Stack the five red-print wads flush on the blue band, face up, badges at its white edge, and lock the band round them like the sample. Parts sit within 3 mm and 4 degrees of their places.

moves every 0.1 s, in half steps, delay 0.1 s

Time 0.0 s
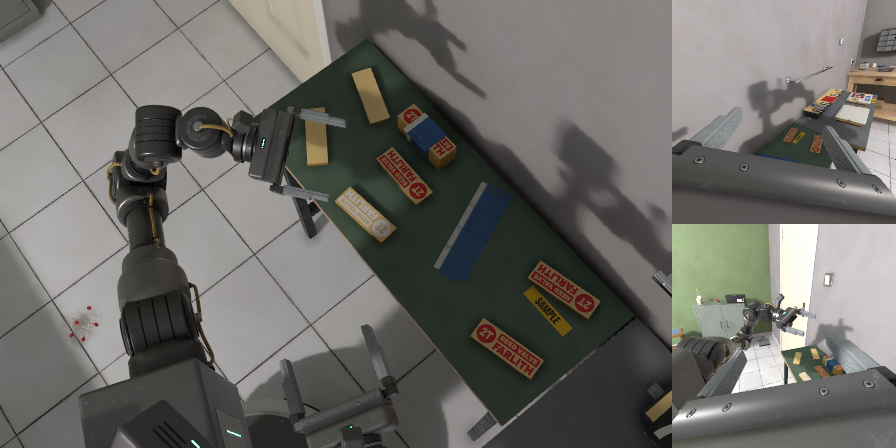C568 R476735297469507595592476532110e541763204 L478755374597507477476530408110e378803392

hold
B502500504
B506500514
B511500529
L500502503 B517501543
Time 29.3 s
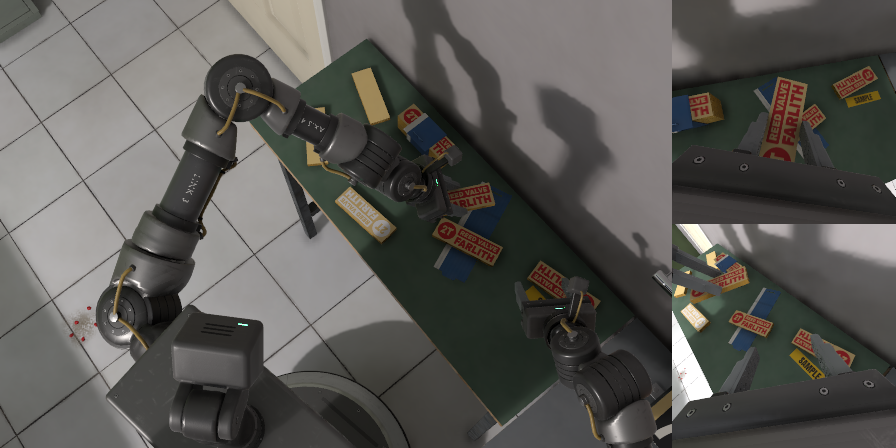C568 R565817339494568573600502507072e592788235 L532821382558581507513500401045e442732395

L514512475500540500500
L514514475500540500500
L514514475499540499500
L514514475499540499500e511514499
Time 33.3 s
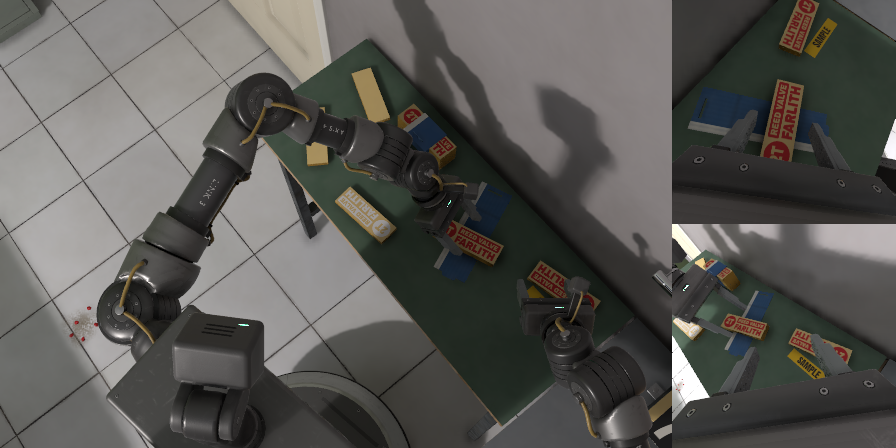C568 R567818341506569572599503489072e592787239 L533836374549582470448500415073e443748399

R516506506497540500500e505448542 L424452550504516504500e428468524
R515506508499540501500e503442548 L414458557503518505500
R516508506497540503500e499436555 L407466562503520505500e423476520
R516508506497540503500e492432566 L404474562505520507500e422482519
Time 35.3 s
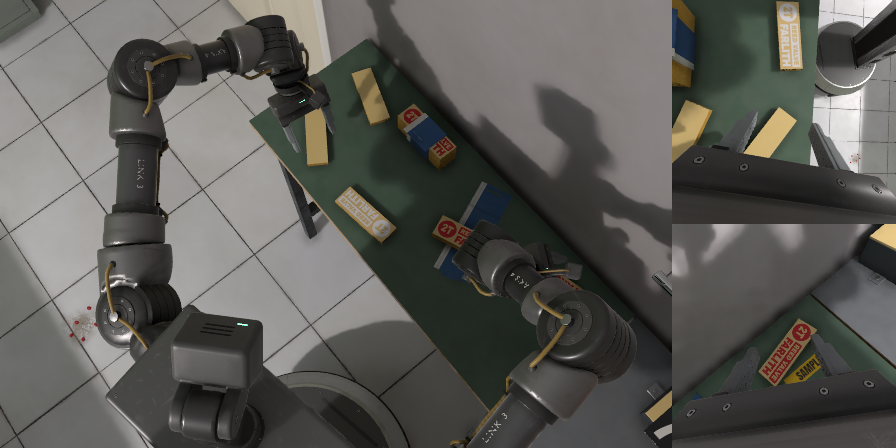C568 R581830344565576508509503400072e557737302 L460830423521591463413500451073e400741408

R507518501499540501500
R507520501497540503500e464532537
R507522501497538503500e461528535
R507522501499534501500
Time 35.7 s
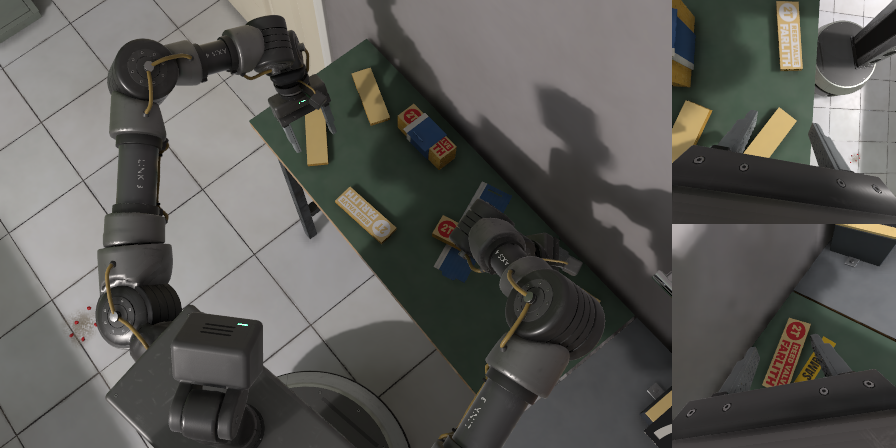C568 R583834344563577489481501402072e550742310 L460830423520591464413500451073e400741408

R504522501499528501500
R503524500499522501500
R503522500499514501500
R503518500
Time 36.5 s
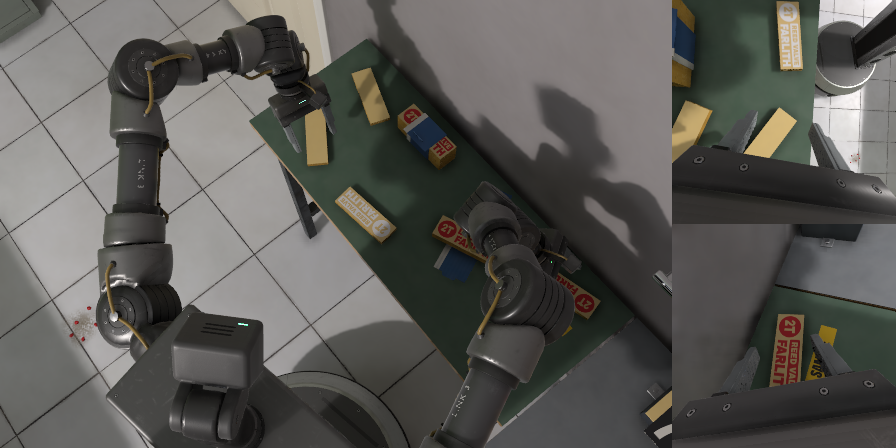C568 R583840345559577475462500408072e546751314 L460830423520591464413500451073e400741408

R500508500
R501516499
R501526499500500497500
R500530500
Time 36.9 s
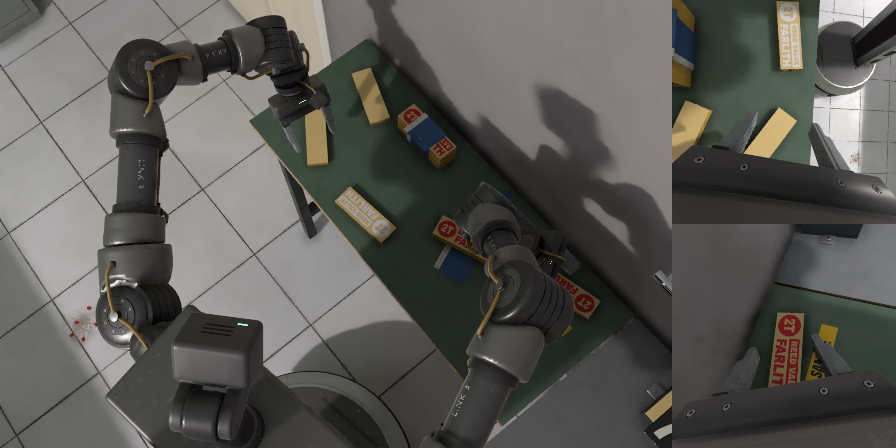C568 R584843345559577475461500408072e546753314 L460830423520591464413500451073e400741408

R499526501
R500518500
hold
hold
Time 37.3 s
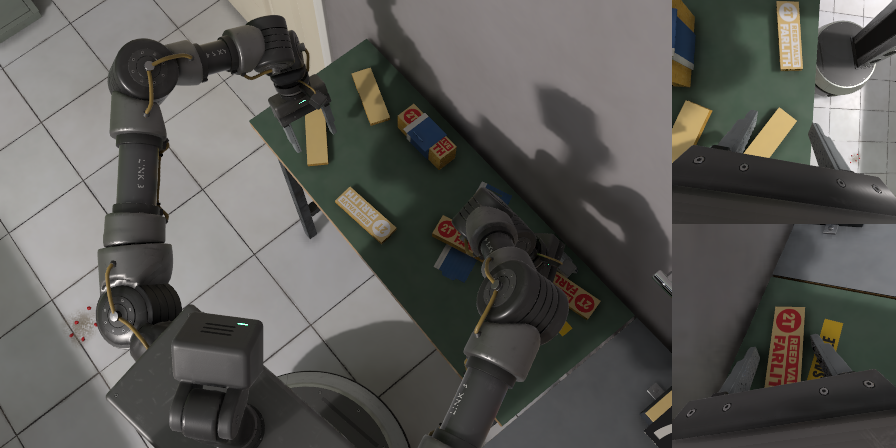C568 R583847345560576475462500408072e545757315 L460830423520591463413500451073e400741408

hold
R500500500500500500468
hold
hold
hold
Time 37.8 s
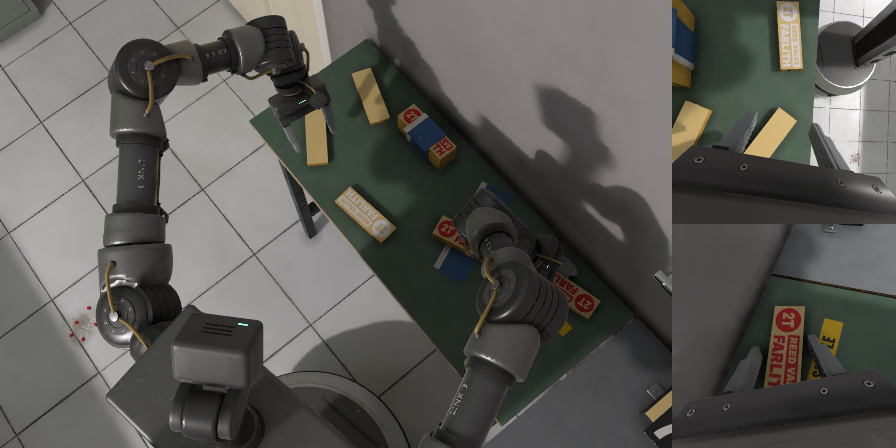C568 R583847345560576475462500408051e545757315 L460830423520591463413500451073e400741408

hold
hold
R501498499
R501490499500500500494
R500480500
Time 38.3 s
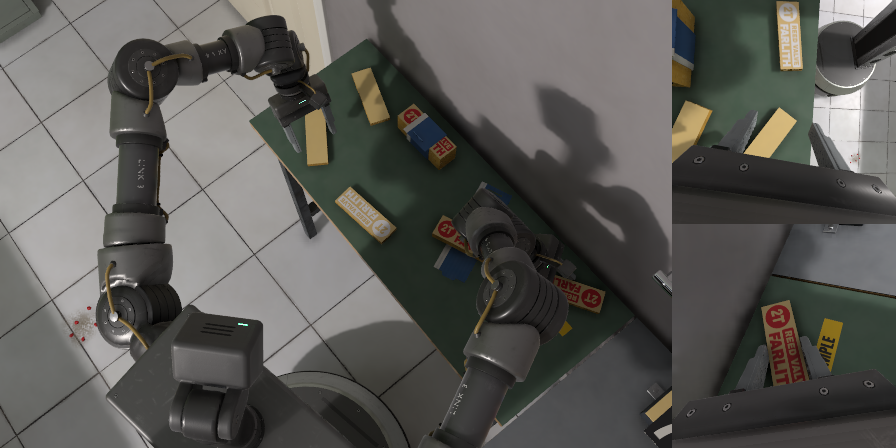C568 R584847345560576475462500408045e545756315 L460830423520591463413500451073e400741408

R499468501500496500500
R496462504500490500500
R493460507500482500500
R488466511500474500500
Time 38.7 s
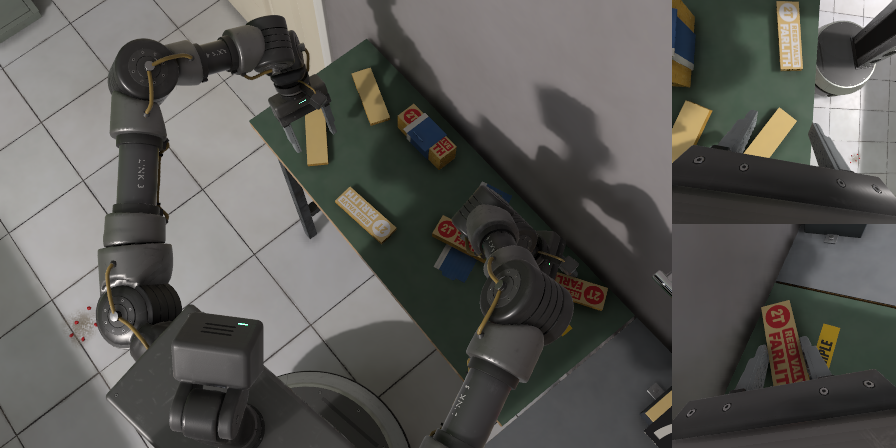C568 R583841345561576478466500406045e547750313 L460830423520591463413500451073e400741408

R485476514500468500500
R483484517500462500500e506462487
R483488517500460500500e508464485
R483488517500460500500e509466484
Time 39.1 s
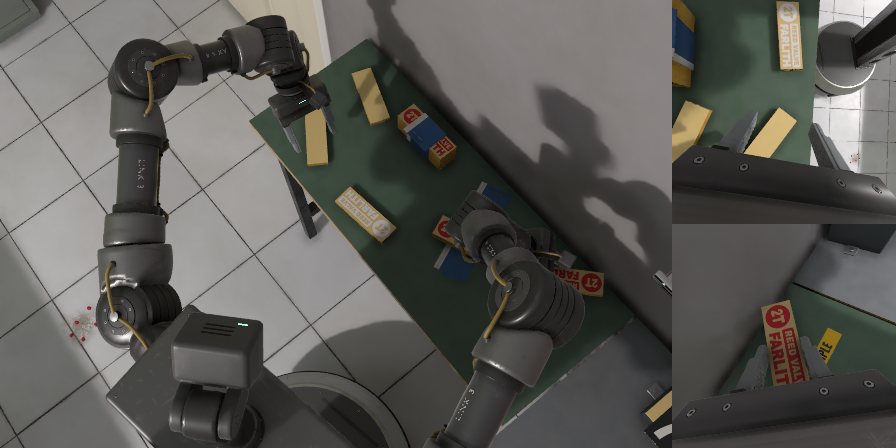C568 R580836348564576493489500401045e548742310 L460830423520591463413500451073e400741408

R481490515501460501500e510466482
R480490517500460503500e521478479
R480488517499460501500e531486474
R481490515500460500500e534494474
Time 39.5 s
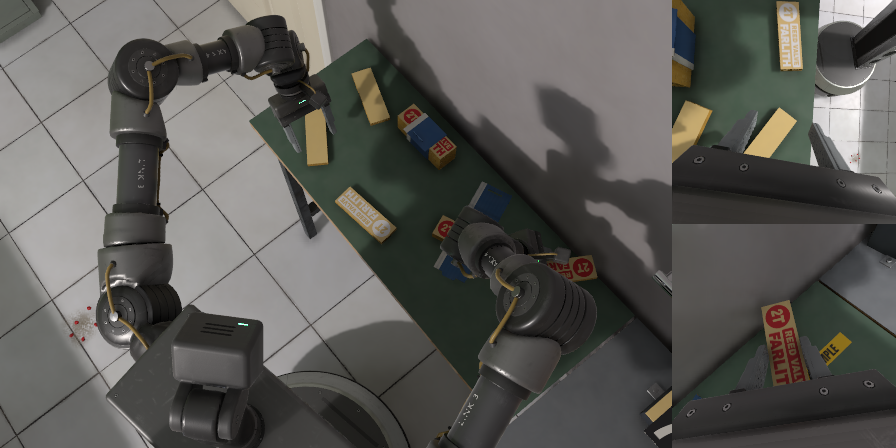C568 R576834352563577511517500402045e552737306 L460830423520591463413500451073e400741408

R480490517501460499500e537496471
R480490517500460500500e538498470
R480490517500460500500e539500468
R478492515500460500500e545508465
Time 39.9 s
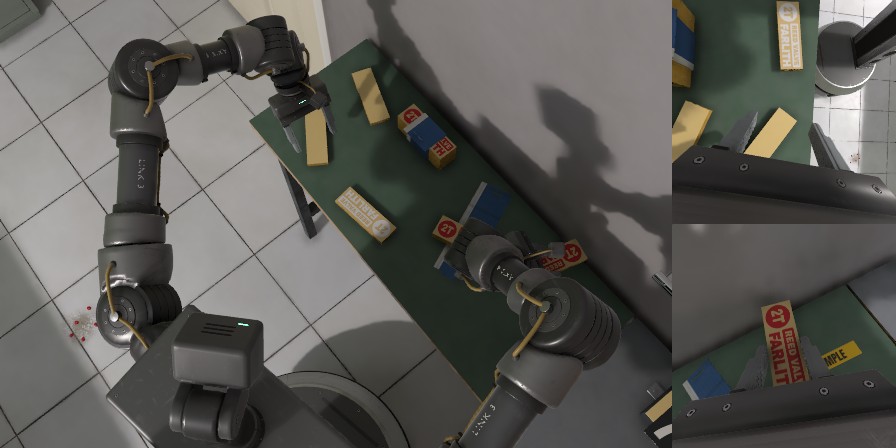C568 R572832355558577528544500410045e559736300 L460830423520591463413500451073e400741408

R477494517501460501500e543510464
R478496515501460501500
R478496515500460500500
R475496516500460500500
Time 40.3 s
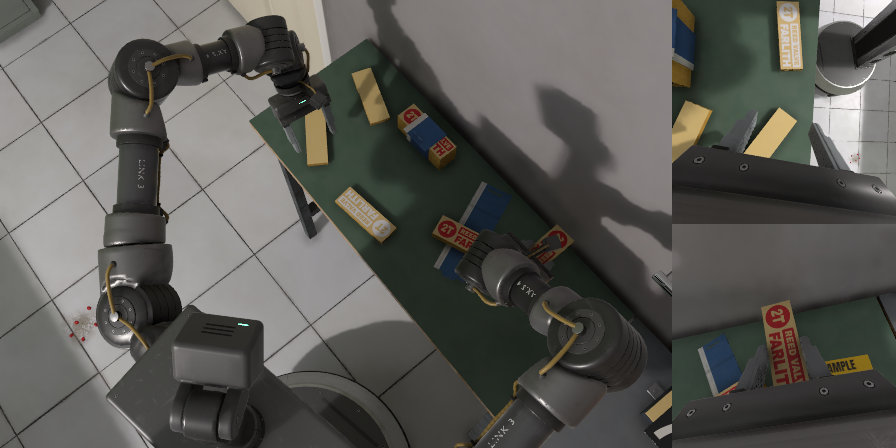C568 R568831359547577544568500426045e567737293 L461830423520591463413500451073e400741408

R474498514500460500500
R475496513501460501500
R475496513501458501500
R475496513500458500500
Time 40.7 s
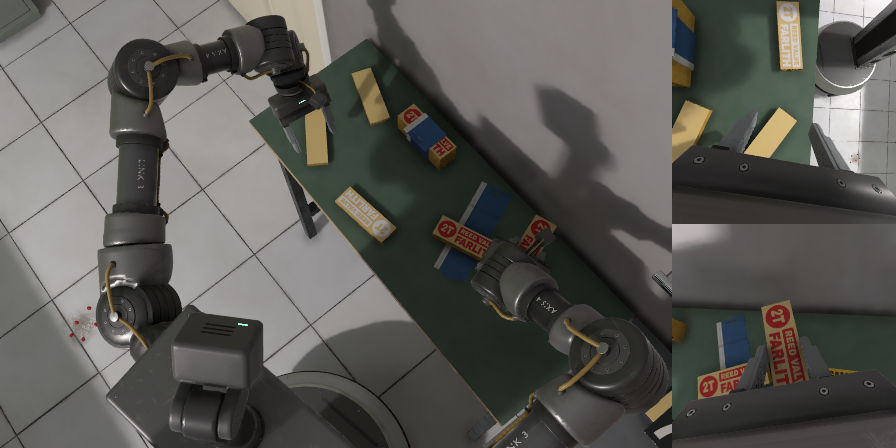C568 R563830362533577555585500448045e573738286 L460830423520591463413500451073e400741408

R475496513500460500500e535522461
R475496513500460500500e533528463
R477496511500460500500
R477496511500460500500
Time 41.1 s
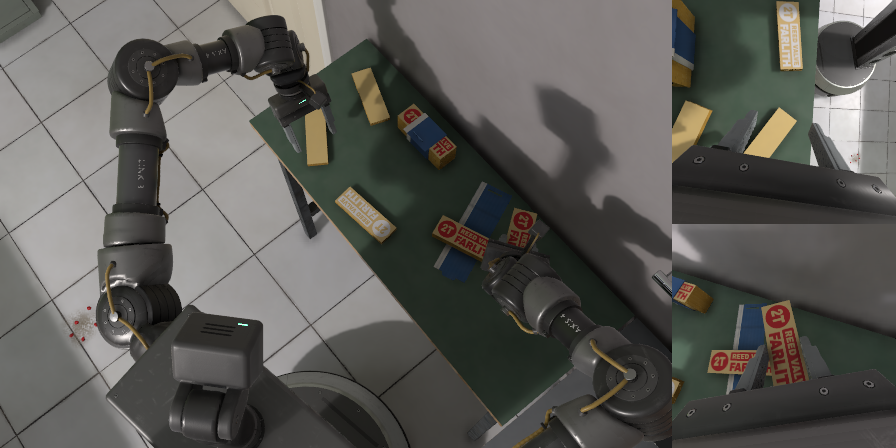C568 R558830365517577562597500474045e579743279 L460830423520591463413500451073e400741408

R474494511501460501500
R474496511501458501500
R475498510500458500500
R475500510500460500500
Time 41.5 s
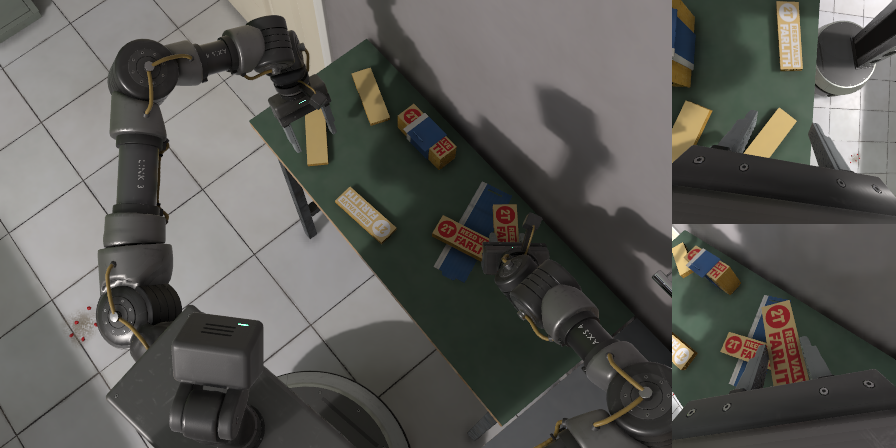C568 R552829367498577564600500503045e582745275 L460830423520591463413500451073e400741408

R474500509500460500500
R474500509500460500500e499502504
R475502507500460500500e497500506
R475504507500460500500e495504512
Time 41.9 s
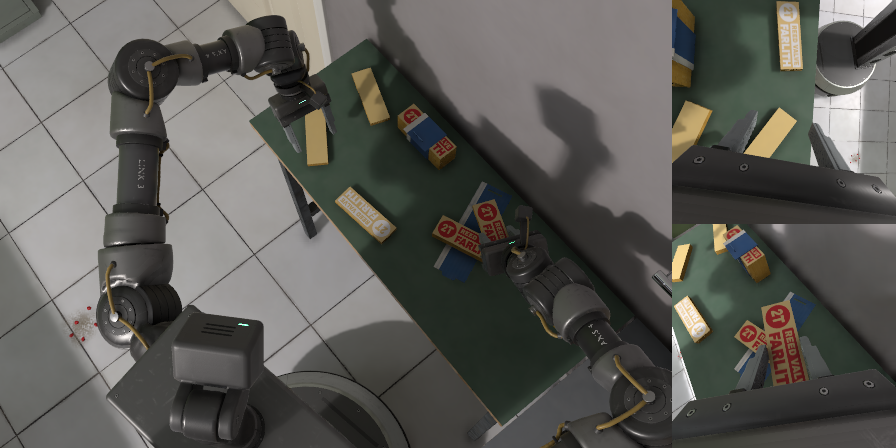C568 R547829369480577561595500531045e582746275 L461830423520591463413500451073e400741408

R475504507500460500500e494506513
R476504508500460500500e490506520
R475504507501460501500e487504523
R476502506501460501500e485502526
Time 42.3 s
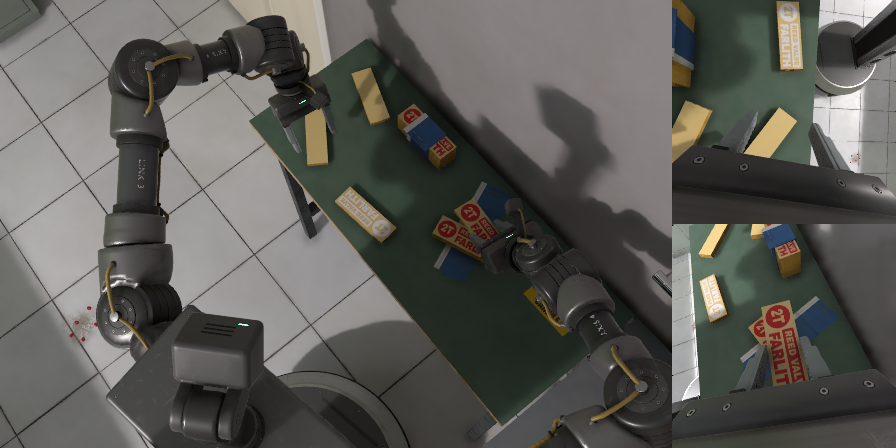C568 R542830371464577553583500556045e580747279 L461830423520591464413500451073e400741408

R476502506500460500500e482504529
R479504505500462500500
R479510505500464500500
R483516504500470500500
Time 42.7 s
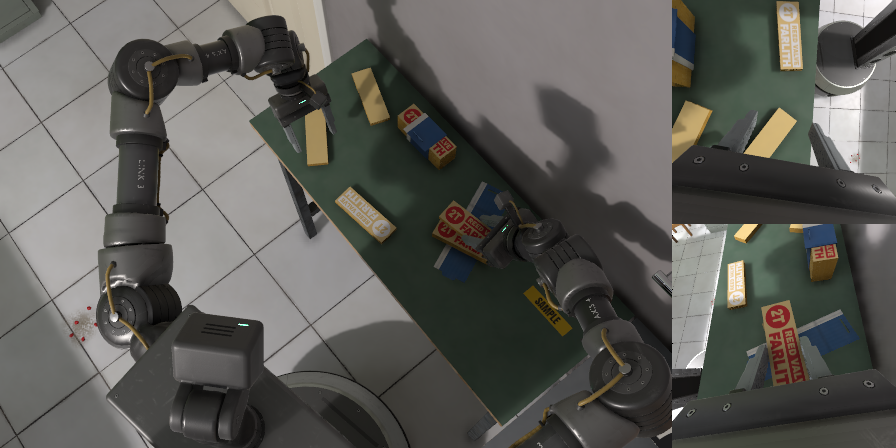C568 R538831372450576541564500577045e576749286 L460830423520591464413500451073e400741408

R487522502500478500500
R492526500500484500500
R494524500
R497520500
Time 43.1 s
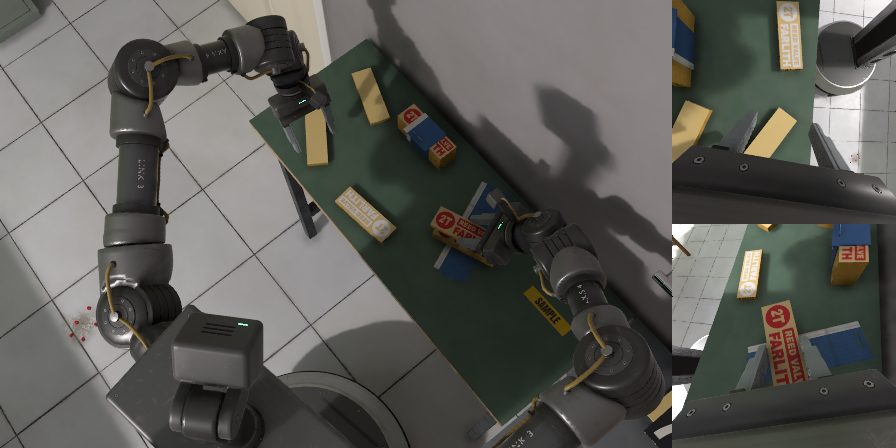C568 R535836372445576533551500586045e574752290 L460830423520591464413500451073e400741408

hold
R501504499
hold
hold
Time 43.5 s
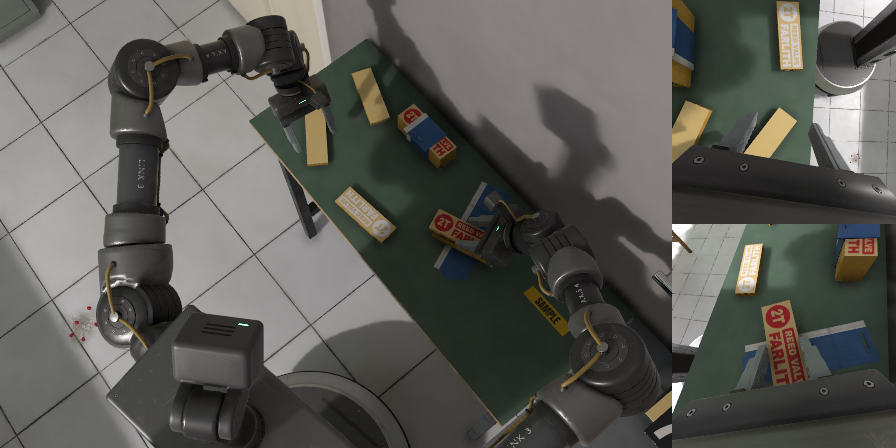C568 R535838372445576533551500586045e574753290 L460830423520591463413500451073e400741408

hold
R501500499
R504498498501500501500
R505500497502502504500
R507500495
R507500495502502504500
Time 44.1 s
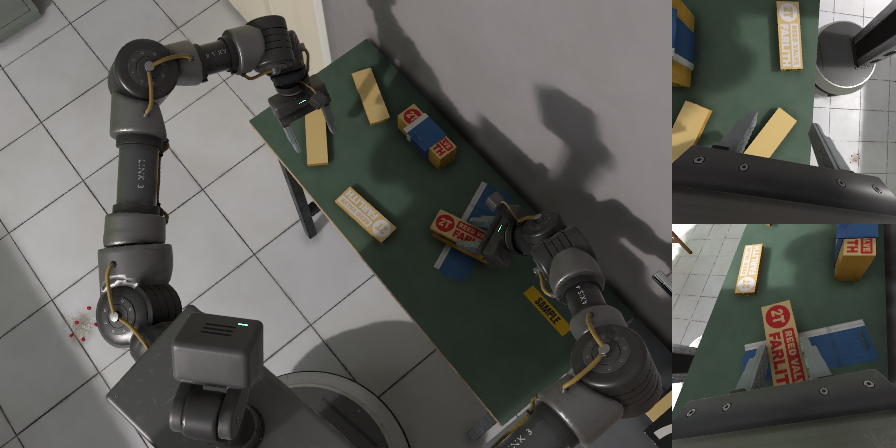C568 R536838372444575534552500585045e575754289 L460830423520591463413500451073e400741408

R505498497
hold
hold
hold
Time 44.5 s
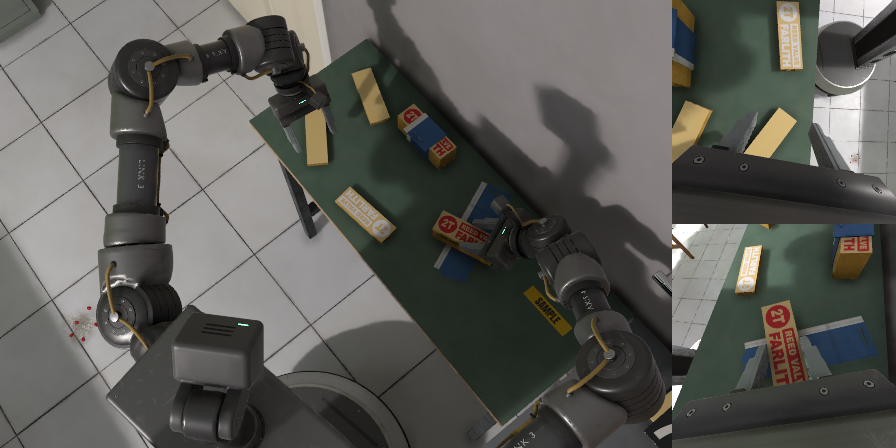C568 R537838371443574535553500585045e576754288 L460830423520591463413500451073e400741408

R500504500
R500510500
R500518500
R500520500
R500516497
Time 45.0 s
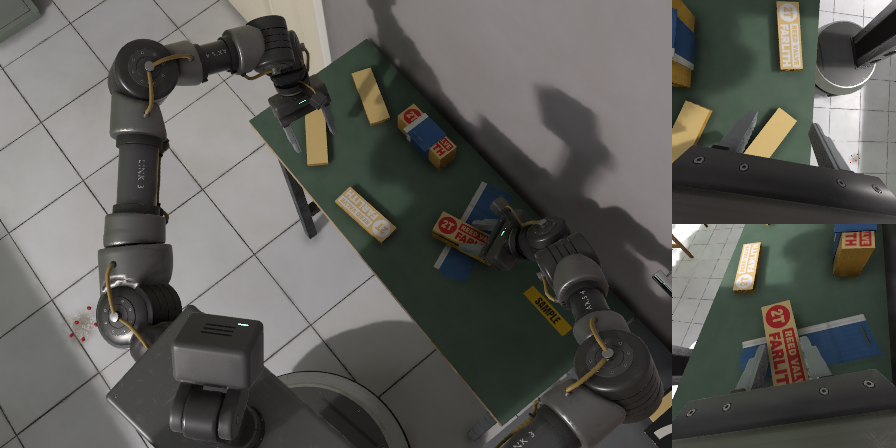C568 R537841372443574535552500585045e575757289 L460830423520591463413500451073e400741408

R501510499
hold
hold
hold
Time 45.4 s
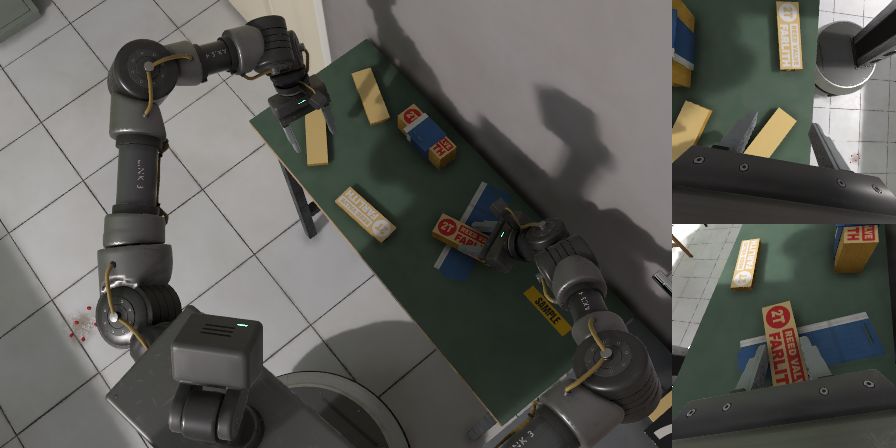C568 R537842372443574535552500585045e575757289 L460830423520591464413500451073e400741408

R500504500500502500528
hold
hold
hold
hold
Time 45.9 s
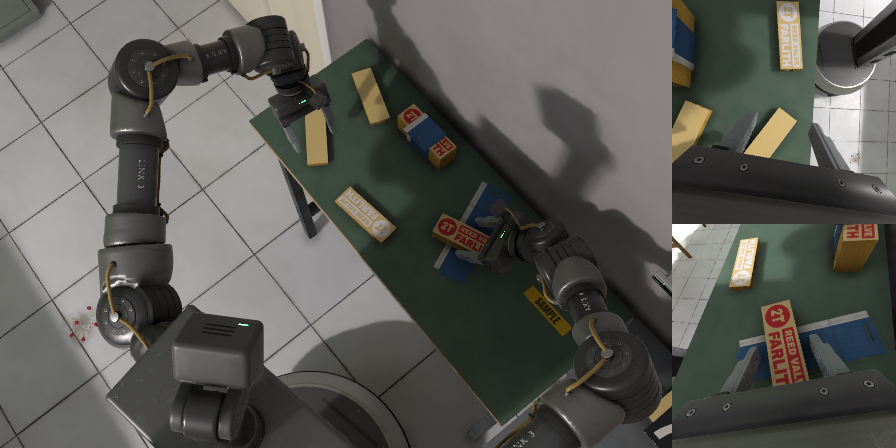C568 R537842372443574536553500585073e576758289 L461830423520591463413500451073e400741408

hold
hold
R501490499 L500508500
R500480497 L500516500
R498466496502502504500 L499528499
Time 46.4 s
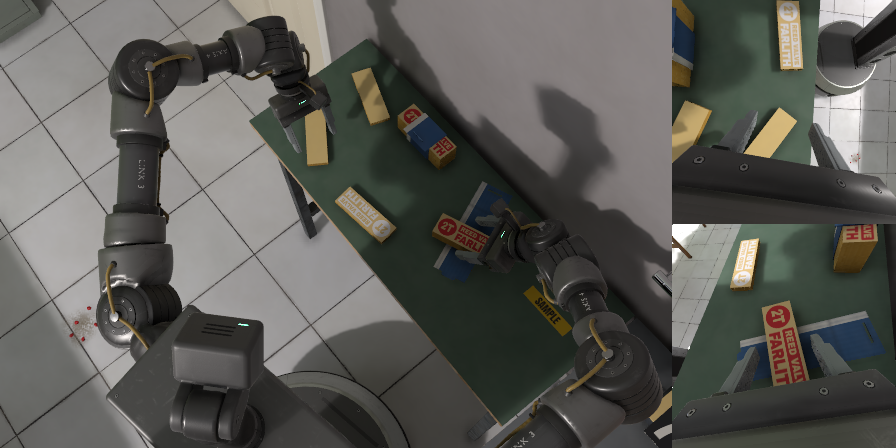C568 R537840371443574536553500585073e576756288 L460831423520591463413500451073e401742408

R495458493502504510500 L500536500
R495452488507510517500 L500540500
R493454483510514522500 L500536500
R493456478510516528500 L501526499
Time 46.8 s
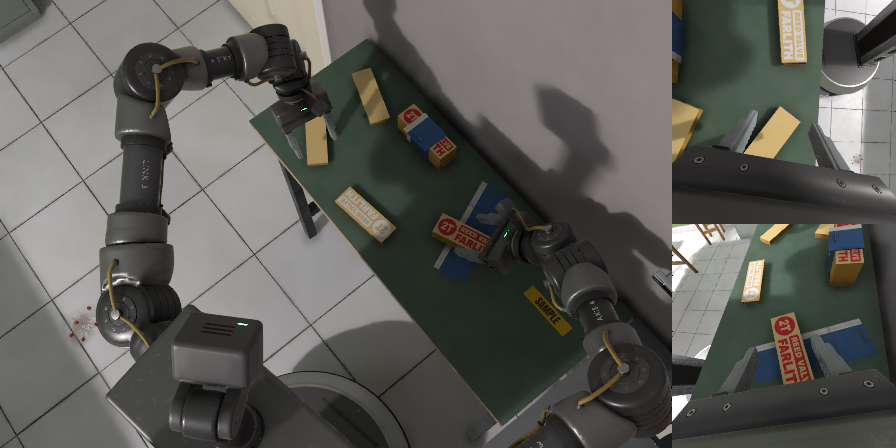C568 R536832369439567542558502581073e581755280 L460839423520591463413500451073e401746409

R492460476512518532500 L501516499
R491462474513520533500 L500508500
R493464475513520533500
R493462475512520535500
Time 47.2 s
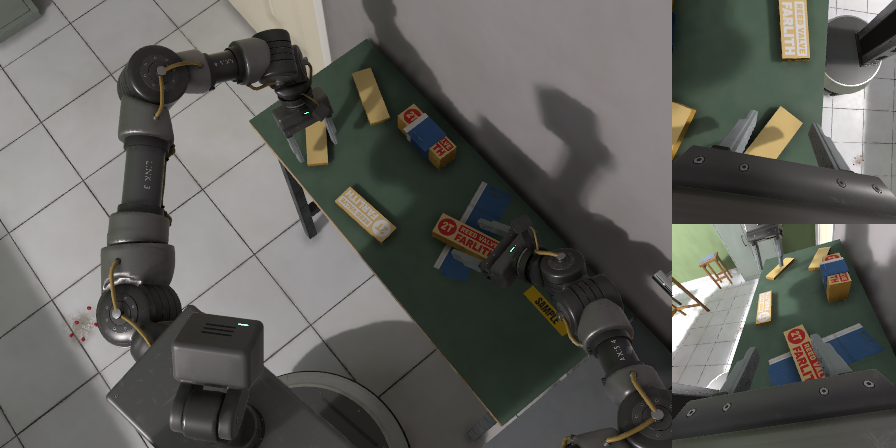C568 R534824364433548556568509573073e588763266 L460841423520591463413500451073e402748410

R493462475512520535500
R494462473513518533500
R494462473513518533500
R494462473512520532500
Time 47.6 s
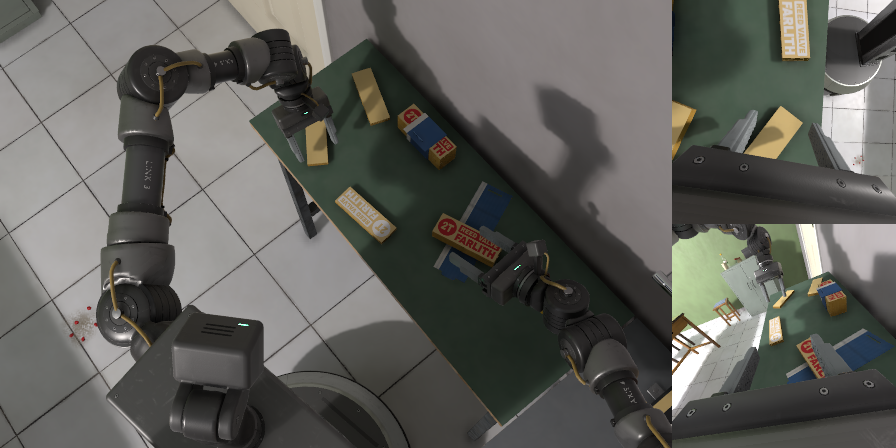C568 R533815358433524570574521564073e592772253 L460841423520591463413500451073e402748410

R494462473512520532500
R496462475513520533500
R497462473513520533500
R498462472513520533500
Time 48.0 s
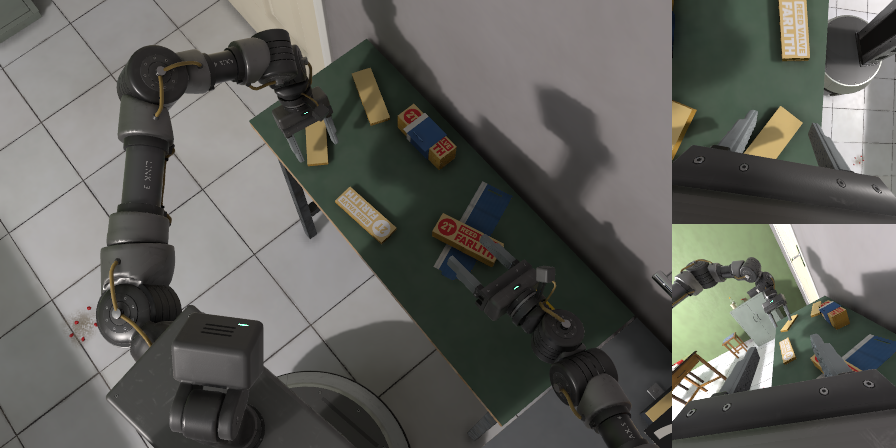C568 R532808354440506579577532556073e593781242 L460841423520591463413500451073e402748410

R498464472513518533500
R497468476512516529500
R499472480510514525500 L500500500500502500500
R499478486507512519500
